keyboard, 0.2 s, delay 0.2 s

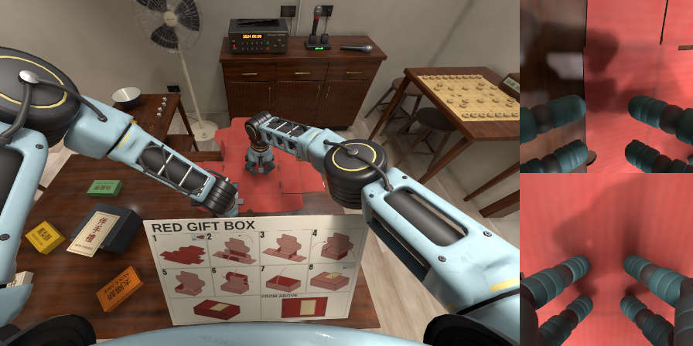R 0 585 471, -1 99 12, -100 0 -3, 24, tips 19 -20 131, 19 21 131, -19 19 131, -19 -19 131. L -94 580 307, -1 93 38, -3 -38 93, 26, tips 19 21 110, 19 -21 109, -19 -21 109, -19 21 109. Base. Head 0 53. Camera 605, 0 79 61, 100 0 0

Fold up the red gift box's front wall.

R> z17 L> f4 w8
